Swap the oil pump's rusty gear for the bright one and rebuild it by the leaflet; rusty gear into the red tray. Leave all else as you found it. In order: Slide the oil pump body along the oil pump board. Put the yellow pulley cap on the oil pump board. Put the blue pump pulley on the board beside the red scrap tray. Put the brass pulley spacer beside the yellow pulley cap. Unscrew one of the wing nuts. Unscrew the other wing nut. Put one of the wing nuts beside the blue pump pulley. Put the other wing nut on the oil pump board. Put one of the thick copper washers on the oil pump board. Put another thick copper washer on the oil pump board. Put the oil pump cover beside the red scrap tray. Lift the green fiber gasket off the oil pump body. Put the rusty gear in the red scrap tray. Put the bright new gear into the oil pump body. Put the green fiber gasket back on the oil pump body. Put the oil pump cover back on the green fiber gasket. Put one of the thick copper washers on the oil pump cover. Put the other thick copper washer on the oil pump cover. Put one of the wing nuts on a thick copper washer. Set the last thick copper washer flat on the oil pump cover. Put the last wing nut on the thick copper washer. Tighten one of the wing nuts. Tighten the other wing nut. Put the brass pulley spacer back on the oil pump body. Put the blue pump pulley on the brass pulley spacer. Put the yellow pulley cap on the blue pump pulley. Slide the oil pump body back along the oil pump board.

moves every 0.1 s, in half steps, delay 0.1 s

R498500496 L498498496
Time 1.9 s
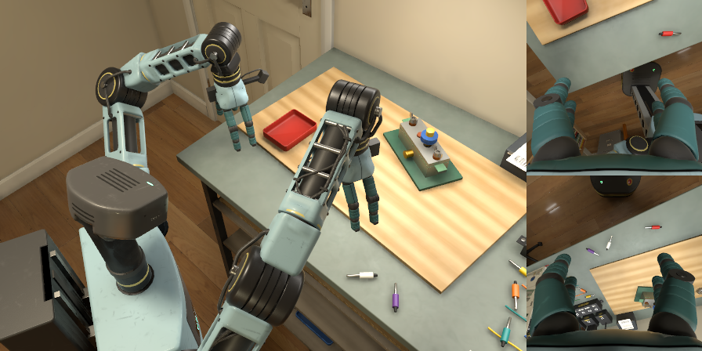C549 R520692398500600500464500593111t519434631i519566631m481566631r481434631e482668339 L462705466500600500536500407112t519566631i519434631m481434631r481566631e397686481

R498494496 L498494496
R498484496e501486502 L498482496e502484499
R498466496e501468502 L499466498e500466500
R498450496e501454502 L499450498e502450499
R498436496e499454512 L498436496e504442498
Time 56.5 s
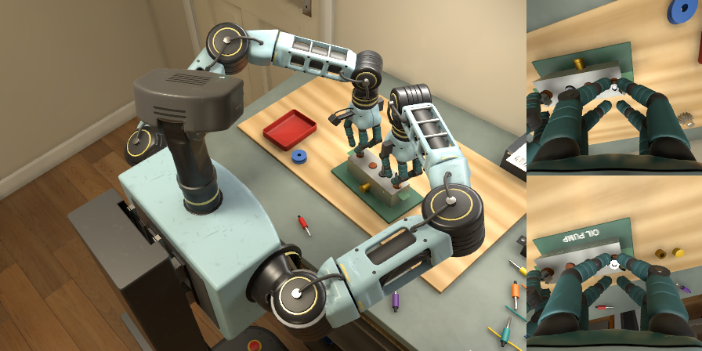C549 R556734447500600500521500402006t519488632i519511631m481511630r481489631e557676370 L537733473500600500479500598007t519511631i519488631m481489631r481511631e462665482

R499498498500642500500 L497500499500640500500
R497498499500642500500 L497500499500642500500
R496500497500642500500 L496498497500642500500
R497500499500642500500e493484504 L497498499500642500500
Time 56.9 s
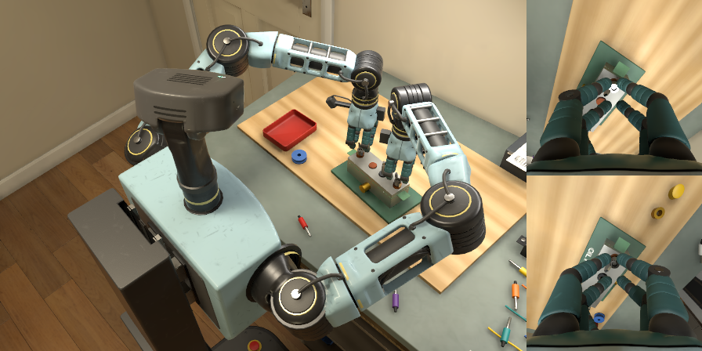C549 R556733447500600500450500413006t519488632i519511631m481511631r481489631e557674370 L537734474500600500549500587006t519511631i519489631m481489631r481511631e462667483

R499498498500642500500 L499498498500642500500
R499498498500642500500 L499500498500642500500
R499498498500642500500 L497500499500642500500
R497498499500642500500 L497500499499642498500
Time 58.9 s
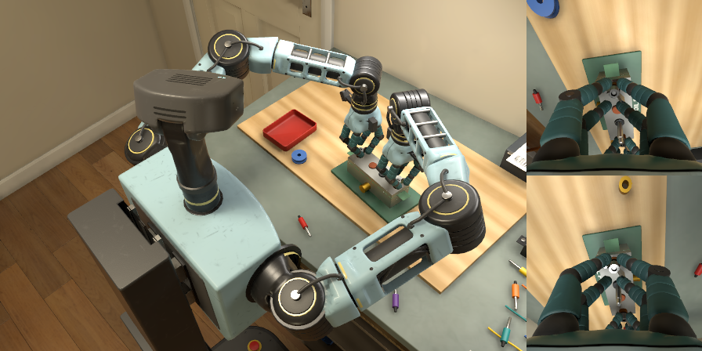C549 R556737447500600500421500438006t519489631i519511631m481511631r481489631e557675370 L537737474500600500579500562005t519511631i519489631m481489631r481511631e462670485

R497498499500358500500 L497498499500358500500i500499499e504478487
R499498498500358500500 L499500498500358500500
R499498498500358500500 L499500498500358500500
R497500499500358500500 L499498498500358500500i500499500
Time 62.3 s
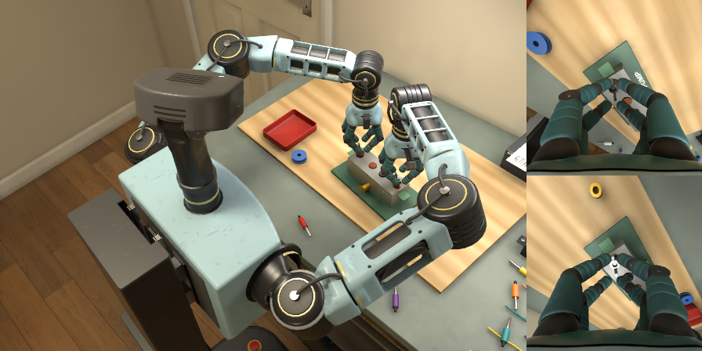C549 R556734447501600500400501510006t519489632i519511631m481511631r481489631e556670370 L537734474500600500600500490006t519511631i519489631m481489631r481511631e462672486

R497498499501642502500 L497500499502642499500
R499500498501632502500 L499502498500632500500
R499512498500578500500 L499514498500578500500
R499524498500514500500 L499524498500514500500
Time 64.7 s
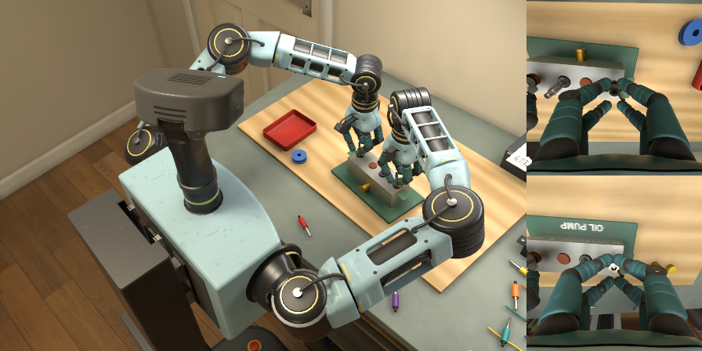C549 R556735446500600500559500419000t519491630i519506630m481507630r481493630e558677370 L537734474500600500440500580005t519511631i519489631m481489631r481512631e462664481

R497494499500630500500i500505501 L497496499500630500500
R497498499500638500500t500498501e494486505 L499498498500640500500
R497498499500640500500i500502501r500498501 L499500498500642500500
R499498498500642500500 L497498499500642500500
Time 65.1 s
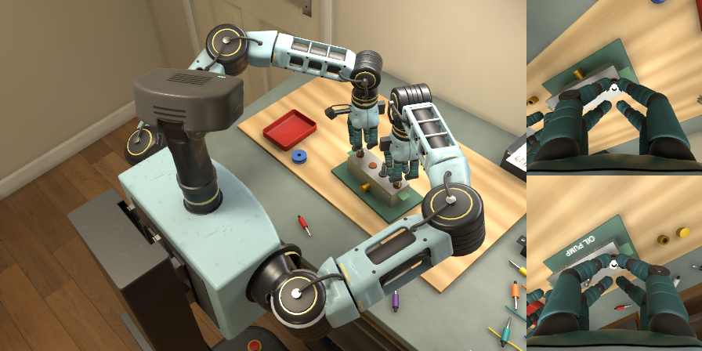C549 R556734446500600500500500400005t519489631i519510630m481510630r481490630e557675370 L537733474500600500500500600006t519511631i519489631m481489631r481511631e462666483

R499498498500642500500 L497500499500642500500
R499498498500642500500 L497500499500640500500e504512503
R499498498500642500500 L497500499500642500500
R499500498500642500500e491482505 L499498498500642500500
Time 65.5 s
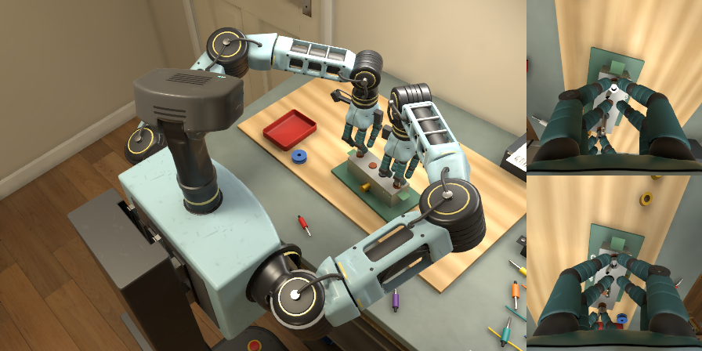C549 R556733447500600500426500433006t519489631i519511631m481511631r481489631e556673370 L537734474500600500574500567006t519511631i519489631m481489631r481511631e462669485

R497500499502642499500 L499498498502642499500
R497498499502642499500 L499498498502642499500
R497498499500642500500 L497500499500642500500
R499498498501642502500 L497500499500642500500
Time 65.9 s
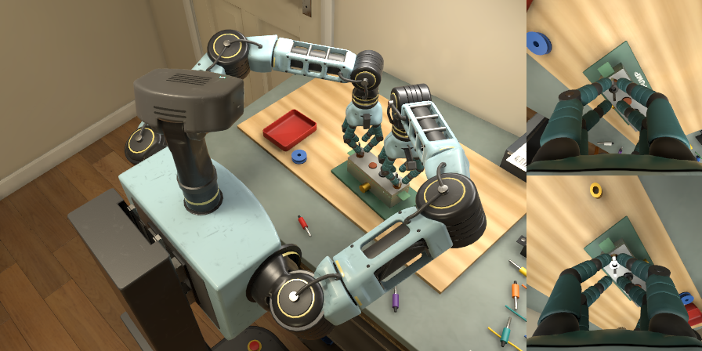C549 R556733447501600500400501510006t519489631i519511631m481511631r481489631e555669370 L537733474500600500600500490006t519511631i519489631m481489631r481511631e462672485

R499498498500642500500 L497500499500640500500
R499502498500632500500 L497500499500630500500
R497512499500578500500 L497512499500578500500
R499524498500514500500 L497524499500514500500
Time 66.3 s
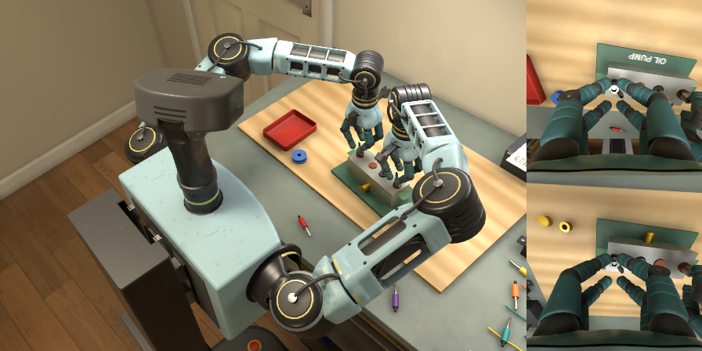C549 R556734447501600500446501584006t519489631i519511631m481511631r481489631e554667371 L537734474500600500554500416006t519511631i519489631m481489631r481511631e462675487

R499522498500444500500 L499522498499444498500
R499514498500398500500 L499514498499398498500e503494496
R498504496500370500500 L499504498500372500500
R498500496500368500500e506514499 L499500498500370500500
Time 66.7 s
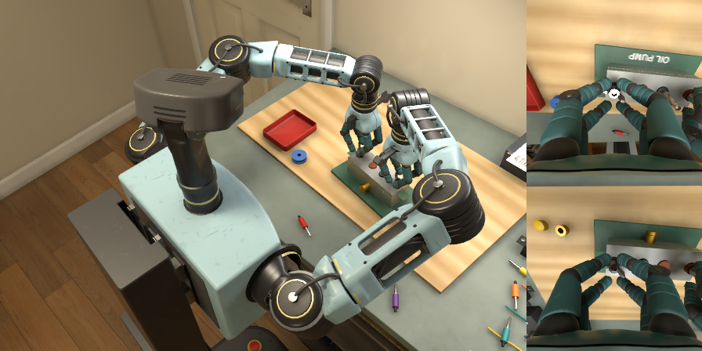C549 R556737447500600500430500571006t519489631i519511631m481511631r481489631e555669371 L537737474500600500571500430006t519511631i519489631m481489631r481510631e462676487

R499500498500404500500m500500501 L499500498500404500500r500502500
hold
R497500499500482500500t500500501
Li500500499
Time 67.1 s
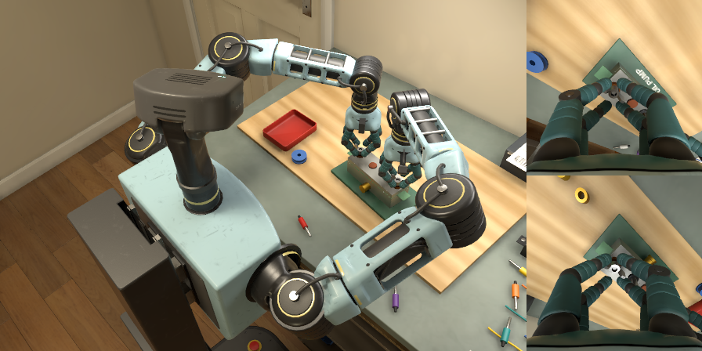C549 R556737447500600500402500517006t519489631i519511631m481511631r481489631e556671370 L537737474500600500599500483005t519511631i519489631m481489631r481510631e462673486

hold
hold
R499500498500454500500 L499498498500454500500
R499500498500408500500 L499498498500406500500
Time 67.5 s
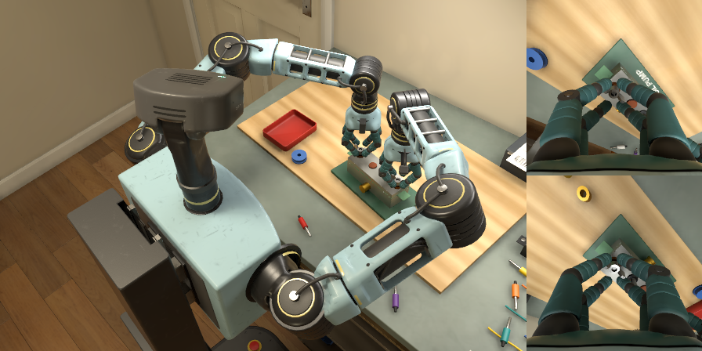C549 R556737447500600500401500516006t519489632i519511631m481511631r481489631e556671371 L537737474500600500599500484005t519511631i519489631m481489631r481511631e462673486

R499500498500372500500 L499498498500372500500r500502501
R499500498500362500500m500501500 L497498499500362500500i500500501
R499500498500358500500 L497498499500358500500
R499500498500358500500t499499499 L497498499500358500500e505482488
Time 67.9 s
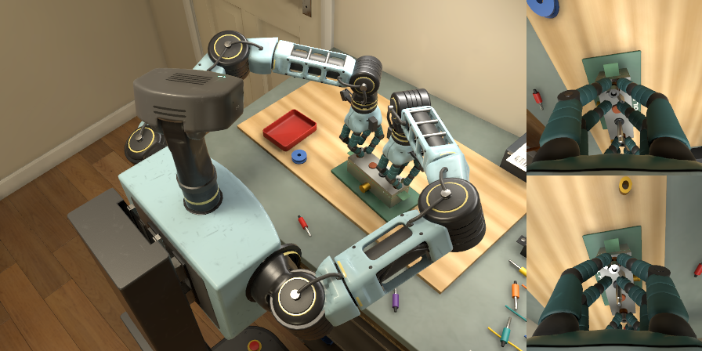C549 R556737447500600500421500439006t519489632i519511631m481511631r481489631e557674370 L537737474500600500579500562005t519511631i519489631m481489631r481512631e462671485

R498500496500358500500 L499498498500358500500
R499500498500358500500e502510499 L499500498500358500500
R499498498500358500500 L499500498500358500500i500499500r500499500
R497498499502358499500 L499500498500358500500
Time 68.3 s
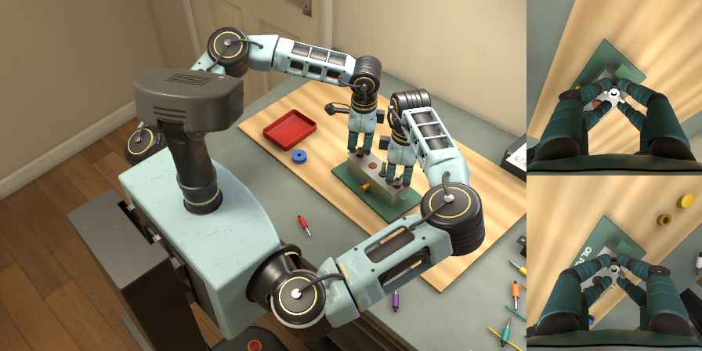C549 R556737446500600500482500402006t518488631i519511631m481511631r481489631e557676370 L537737474500600500517500598005t519511631i519489631m481489631r481512632e462669484

R497498499502358499500m500500499 L499498498500358500500
R499498498500368500500 L499496498500368500500
R499484498500420500500 L499484498500420500500
R499472498500486500500 L497472499500486500500
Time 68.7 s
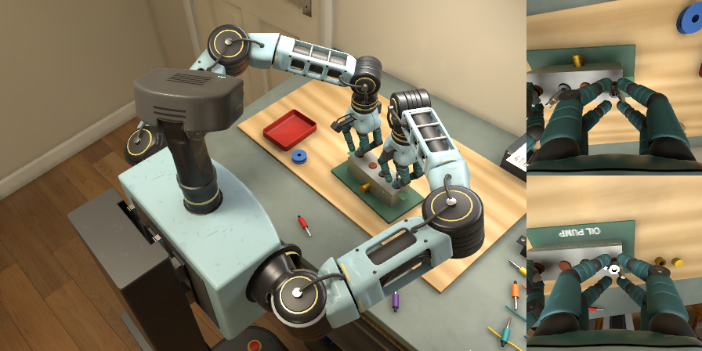C549 R556737447500600500558500419006t518488631i519511631m481511631r481489631e558678370 L537737474500600500442500581005t519511631i519489631m481489631r481512632e462666482

R497474499502556499500t501501500 L497474499500556500500
R497484499502602499500m500500501e495482503 L497484499500602500500
R497494499500630500500e494484505 L499496498500630500500
R499498498500638500500 L497498499500638500500
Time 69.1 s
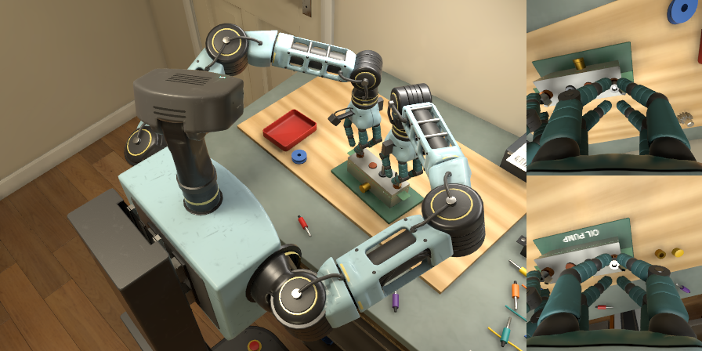C549 R556733447500600501531500405006t519489631i519511631m481511631r481489631e557676370 L537733474500600500469500595006t519511631i519489631m481489631r481511631e462665482

R499498498500642500500 L497500499500642500500
R498500496500642500500 L497500499500642500500
R496498497500642500500 L499500498500642500500e505518504
R497498499500642500500 L499498498500642500500
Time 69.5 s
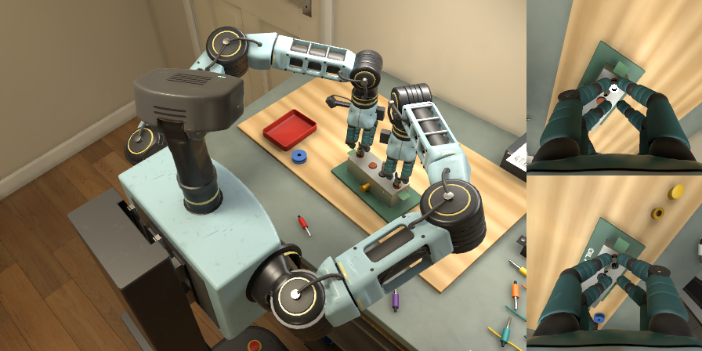C549 R556733446500600500450500413006t519489631i519511631m481511631r481489631e557673370 L537733474500600500550500587006t519511631i519489631m481489631r481511631e461669484

R499498498500642500500e492484506 L497498499500642500500
R499500498500642500500 L497498499502642499500
R499498498500642500500 L497500499502642499500
R497500499500642500500 L497500499500642500500
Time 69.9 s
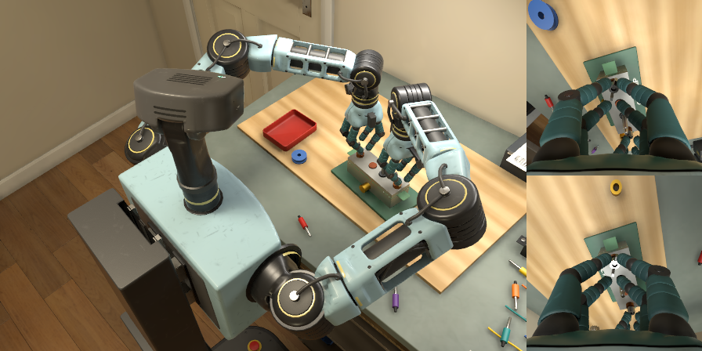C549 R556733446500600500402500479006t519489631i519511631m481511631r481489631e556671370 L537733474500600500598500521006t519511631i519489631m481489631r481511631e462671485

R497498499502642499500 L497500499500642500500
R497498499502642499500 L497500499500642500500
R499498498500642500500e489480505 L499498498500642500500e502510499
R499500498501632502500 L499502498500630500500
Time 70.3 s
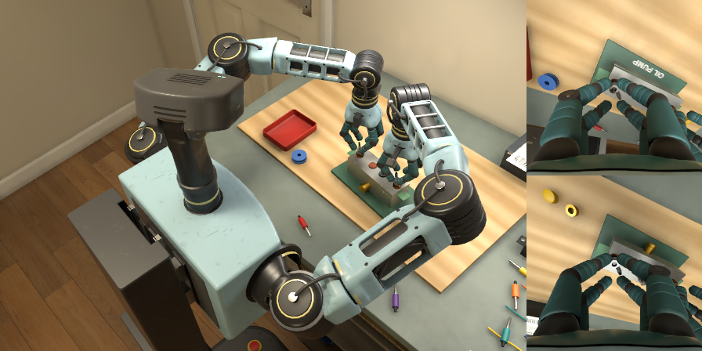C549 R556733447501600500419501558006t519489631i519511631m481511631r481489631e555668370 L537733474500600500581500442006t519511631i519489631m481489631r481511631e462674486

R499512498500578500500 L499512498500578500500
R499524498500514500500 L497524499499514498500
R497524499500444500500 L497522499499444498500
R497514499500396500500 L497512499500398500500
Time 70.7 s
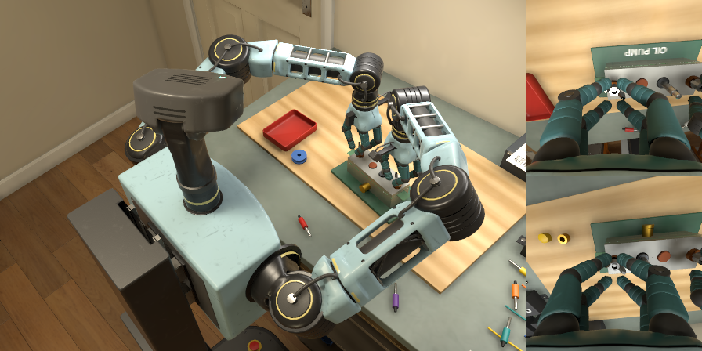C549 R556736446500600500447501585006t519489631i519511631m481511631r481489631e554666371 L537736474500600500553500415006t519511631i519489631m481489631r481511631e462676487

R499504498500370500500 L499504498500370500500
R498500496500360500500t499499501 L499500498500360500500
R499500498500360500500 L499500498500358500500r500501500e504482491
R499500498500358500500 L499500498500358500500i500501500
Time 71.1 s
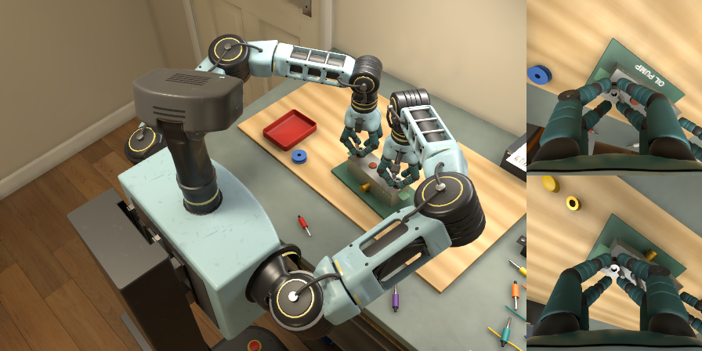C549 R556737447500600500404500527006t519489631i519511631m481511631r481489631e555670371 L537737474500600500596500473006t519511631i519489631m481489631r481510631e462675487

R499500498500358500500 L499500498500358500500
R499500498500358500500 L499498498500358500500
R499500498500358500500e503512501 L497498499500358500500
R499500498500358500500 L497498499501358502500
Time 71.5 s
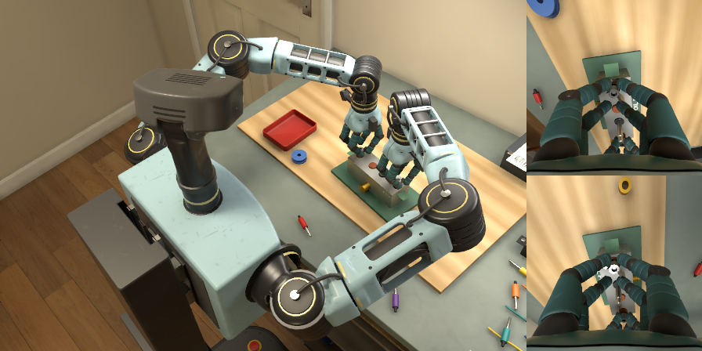C549 R556737447500600500415500447006t518489631i519511631m481511631r481489631e556673370 L537737474500600500585500553006t519511631i519489631m481489631r481511631e462672486

R499500498499358498500 L499500498500358500500r500501500
R499500498499358498500 L499500498500358500500
R499500498500358500500 L499498498500358500500
R499500498500358500500 L499498498500358500500r500501500
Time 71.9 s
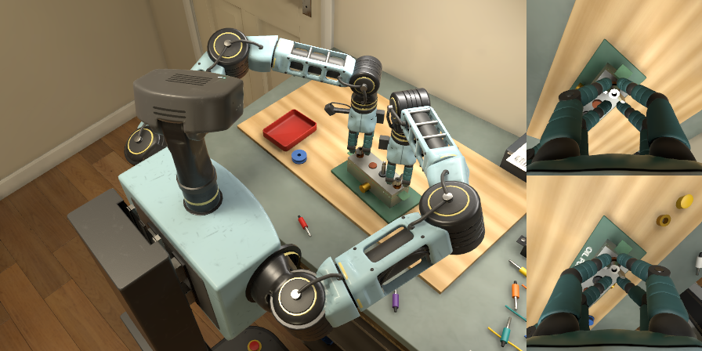C549 R556737447500600500482500402006t518489631i519511631m481511631r481489631e557675370 L537737474500600500517500599005t519511631i519489631m481489631r481511631e462669484

R499500498500358500500 L499500498500358500500e506480486
R497498499500368500500m500501499 L498496501500368500500
R497484499500420500500t500500499 L498484501500420500500
R499472498500486500500 L497472499500486500500
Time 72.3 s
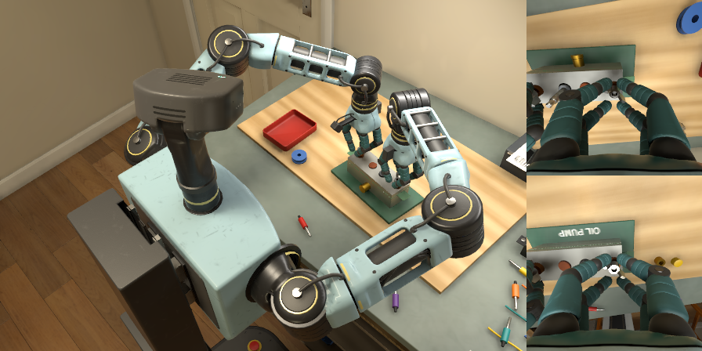C549 R556737447500600500558499419006t518489631i519511631m481511631r481489631e558677370 L537737474500600500441500581005t519511631i519489631m481489631r481512631e462666482

R499474498502556499500 L497474499500556500500i500499499
R497484499502604499500e494480501 L499484498500604500500i500499500r500499500
R497494499502630499500m500500501 L499496498500630500500
R497498499501638502500t500500501 L499498498500638500500
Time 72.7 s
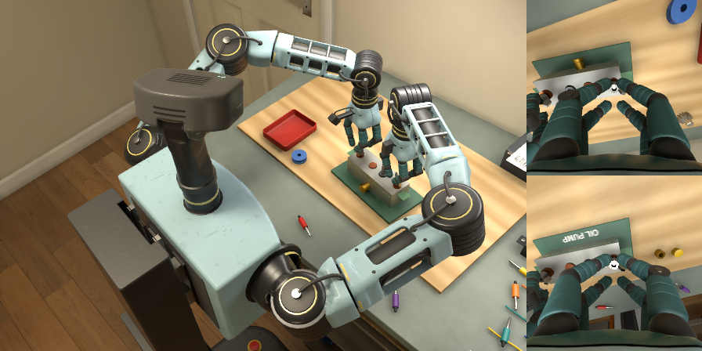C549 R556733446501600500530500405006t518489630i519511631m481512630r481489631e557676370 L537733474500600500469500595006t519511631i519489631m481489631r481512631e462665482

R499498498501640502500 L497498499500640500500
R499498498500642500500m500499500 L497500499500642500500
R499498498500642500500 L497500499500642500500
R497500499500642500500 L497500499500642500500e505516504
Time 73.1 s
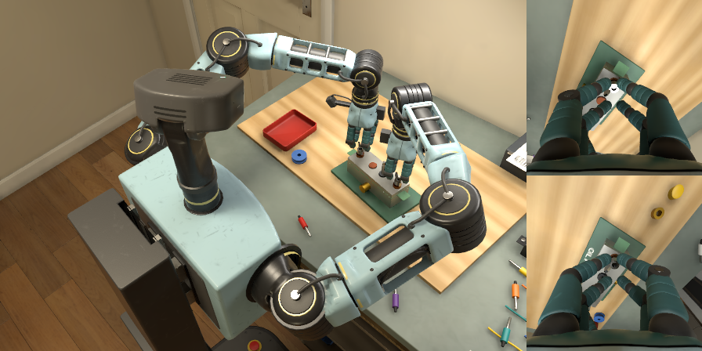C549 R556733447500600500450500413006t518489631i519511631m481511631r481489631e557673370 L537733474500600500549500587006t519511631i519489631m481489631r481511631e461669484

R497500499500642500500 L497498499500642500500
R497498499500634500500 L497500499502634499500
R499498498500596500500e493486504 L499498498500596500500
L499498498
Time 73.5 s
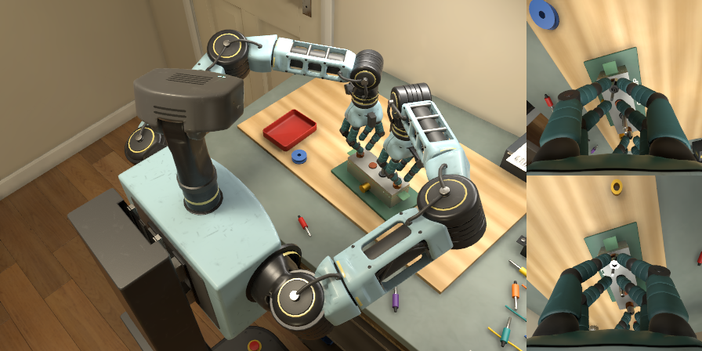C549 R556733447500600500403500476006t518489631i519511631m481511631r481489631e556671370 L537733474500600500597500524006t519511631i519489631m481489631r481511631e462671486

R499498498500518500500 L498498496500518500500
hold
L497500499
hold
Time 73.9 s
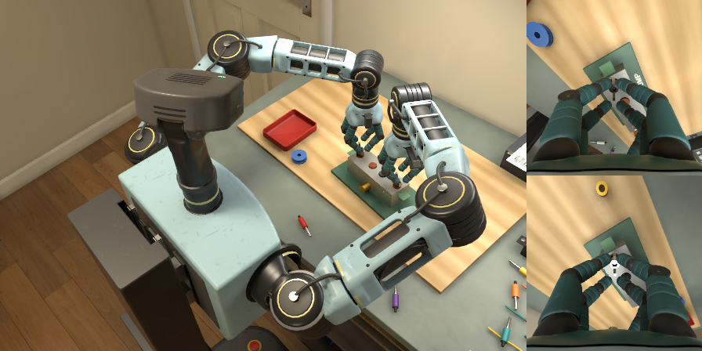C549 R556733447500600500401500490006t518489631i519511631m481511631r481489631e555669370 L537733474500600500599500510006t519511631i519489631m481489631r481511631e462672486

R496500497500524500500 L497500499500524500500
R496500497500568500500 L497498499500568500500
R499500498500610500500 L497498499500610500500
R499498498500632500500 L497498499500632500500
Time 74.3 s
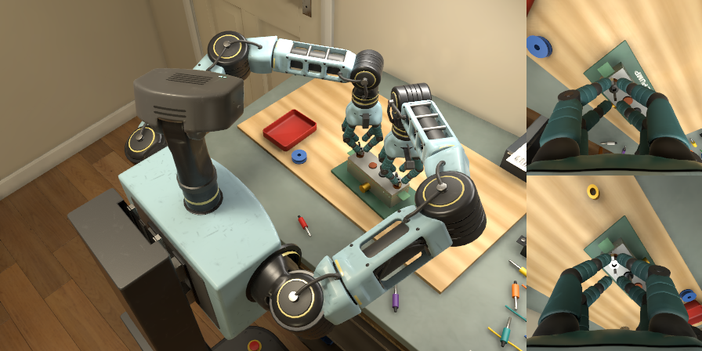C549 R556733446500600500401500512006t518489631i519511631m481511631r481489631e555669370 L537733474500600500599500488006t519511631i519489631m481489631r481511631e462673486

R499498498502640499500 L499498498499640498500
R499498498502642499500 L499500498500642500500e504512500
R499506498500608500500 L499508498500608500500
R497520499500548500500 L497520499500548500500
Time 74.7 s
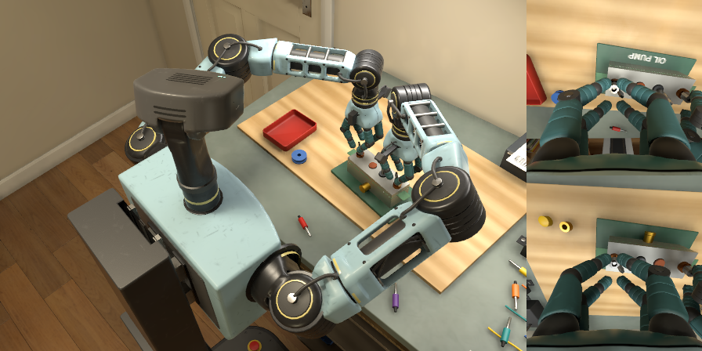C549 R556733447501600500440500580006t518489631i519511631m481511631r481489631e554666370 L537733474500600500560500420006t519511631i519489631m481489631r481511631e462675487

R499524498500476500500 L497524499500476500500
R497518499500418500500 L497518499500418500500
R499506498500382500500e507518501 L499508498502382499500
R498502496500364500500 L499502498501364497500
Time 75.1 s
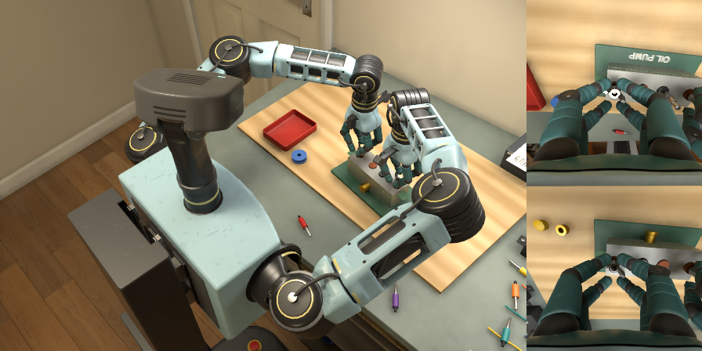C549 R556736447500600500430500571006t519489631i519511631m481511631r481489631e554668371 L537737474499600500571500429006t519511631i519489631m481489631r481510631e462676487

R499502498500358500500 L499500498500360500500
R499502498500358500500 L499500498500358500500r500502501e503484492
R499500498500358500500 L499500498500358500500i500501500
R499500498500358500500 L499500498500358500500
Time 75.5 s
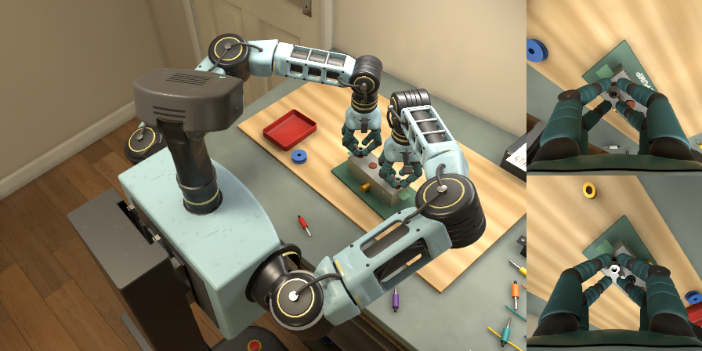C549 R556737447500600500401500486006t519489631i519511631m481511631r481489631e556671370 L537737474500600500599500514006t519511631i519489631m481489631r481510631e462673486

R499500498499358498500 L497498499500358500500r500502501
R499500498499358498500t500499499 L499498498500358500500
R499500498499358498500e502510504 L499498498500358500500
R499500498500358500500 L499498498500358500500r500502500
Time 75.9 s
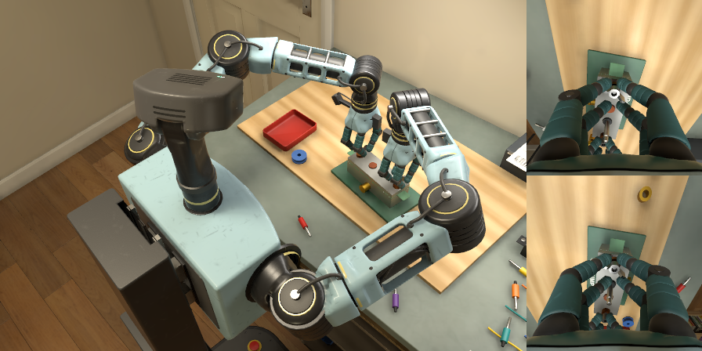C549 R556737447500600500436500423006t519489631i519511631m481511631r481489631e557674370 L537737474500600500564500577005t519511631i519489631m481489631r481511631e462672485

R499498498500358500500m500501500 L499500498500358500500
R499498498500358500500t500500501 L499500498500358500500e504482487
R499500498500358500500 L499500498500358500500
R499500498500358500500m500501501 L499498498500358500500
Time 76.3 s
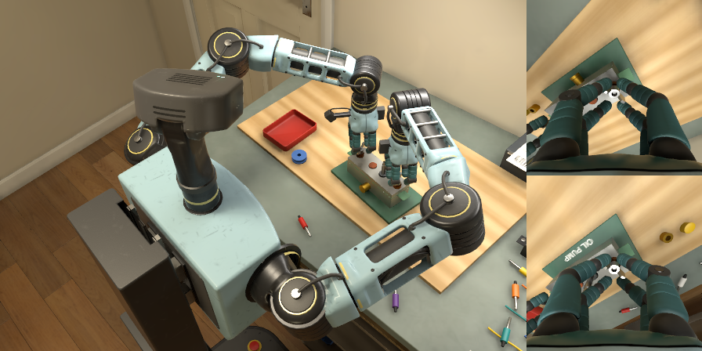C549 R556737447500600500514500401006t519489631i519511631m481511631r481489631e557676370 L537737474500600500486500599005t519511631i519489631m481489631r481512631e462669484

R499492498500392500500 L498490501500390500500
R499478498500452500500 L498478501500450500500i500499500r500499500
R499472498500522500500 L497472499500522500500
R497478499502582499500e495480503 L497478499500582500500
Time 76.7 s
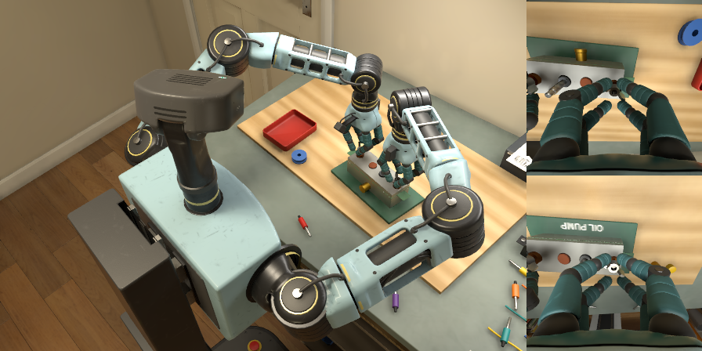C549 R556734446500600500559500419006t519489631i519511631m481512632r481489631e558676370 L537734474500600500440500580005t519511631i519489631m481489631r481512631e462665482

R497490499500618500500e493480504 L499490498500620500500
R497496499500636500500m500499500 L499498498500636500500
R497498499500640500500m500499499 L497498499500640500500
R497498499500642500500 L497500499500642500500
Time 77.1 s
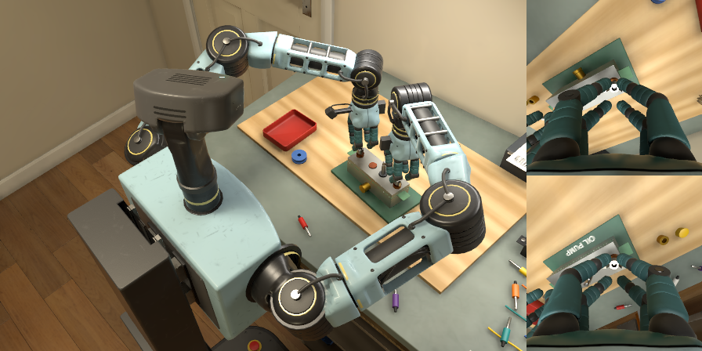C549 R556733446500600500500500400006t519489631i519511631m481512632r481489631e557674370 L537733474500600500499500600006t519511631i519489631m481489631r481511631e462667483

R499498498502642499500 L497498499500642500500
R499498498500642500500 L497500499500642500500
R499498498500642500500 L499498498500642500500e504512503
R499500498500642500500 L499500498500642500500
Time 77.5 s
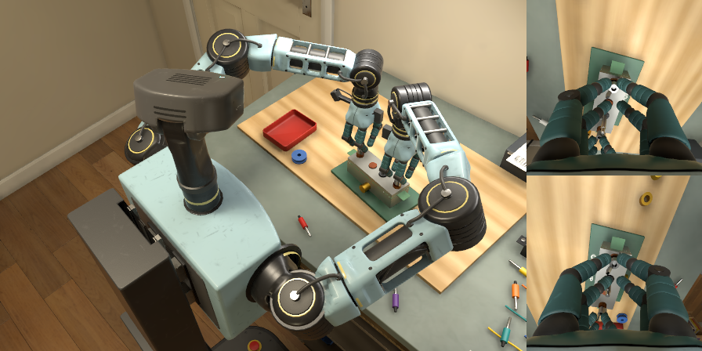C549 R556733447500600500426500433006t519489631i519511631m481511631r481489631e556672370 L537733474500600500574500568006t519511631i519489631m481489631r481511631e461671485

R497500499500642500500 L499498498502642499500
R496500497500642500500e489482505 L497500499502642499500
R497498499500642500500 L497498499500642500500
R497498499502642499500 L497500499500642500500
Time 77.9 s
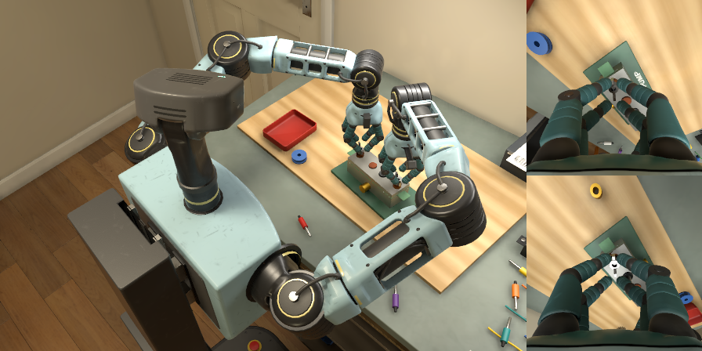C549 R556733447500600500402500520006t519489631i519511631m481511631r481489631e555668370 L537733474500600500598501480006t519511631i519489631m481489631r481511631e462673486

R499498498502642499500 L499498498500642500500
R499498498502642499500 L497500499500642500500
R499506498501608502500 L496506497500608500500
R499520498500548500500 L497520499499548498500
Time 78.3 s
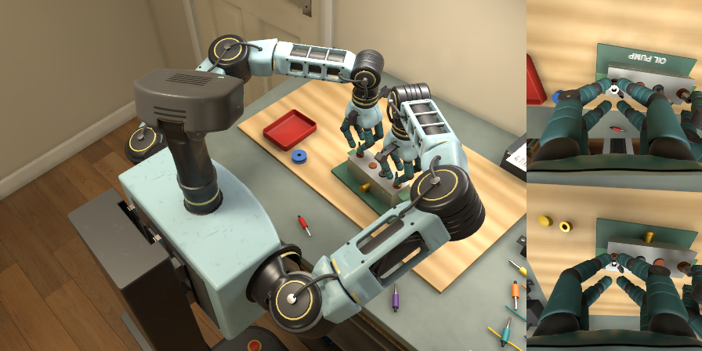C549 R556733447501600500440500580006t519489631i519511631m481511631r481489631e553666371 L537733474500600500560500420006t519511631i519489631m481489631r481511631e462675487

R497524499500476500500 L497526499499476498500e504504500
R499518498500418500500 L499518498500418500500
R498508496500382500500 L499506498500382500500
R498500496500364500500 L499500498500364500500
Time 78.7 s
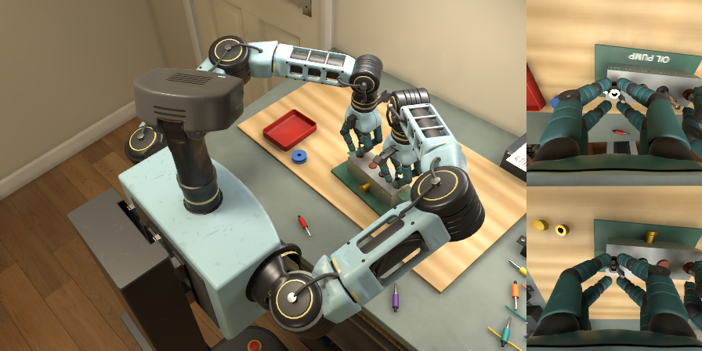C549 R556736447500600500429500571006t519489631i519511631m481511631r481489631e554667371 L537736474500600500571500429006t519511631i519489631m481489631r481511631e462676487

R499500498500358500500 L499500498500358500500
R499500498500358500500 L499500498500358500500
R499500498499358498500m500501501e504514503 L499500498500358500500
R497500499499358498500 L499500498500358500500
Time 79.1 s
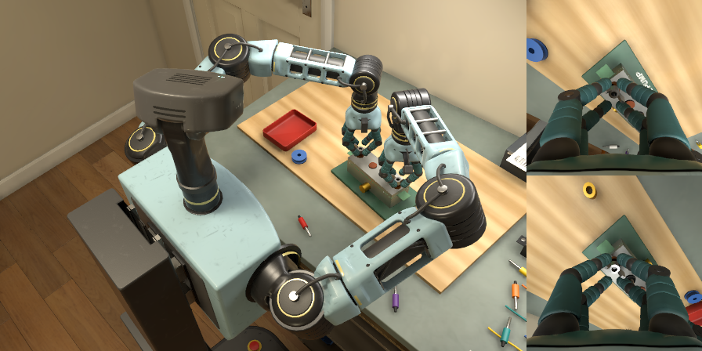C549 R556736447500600500400500496006t519489631i519511631m481511631r481489631e556670370 L537737474500600500600500504006t519511631i519489631m481489631r481510631e462675487

R499500498499358498500 L497500499500358500500e504482491
R499500498500358500500 L497498499500358500500i500501500r500502501
R499500498500358500500 L499498498500358500500
R499500498500358500500 L499498498500358500500
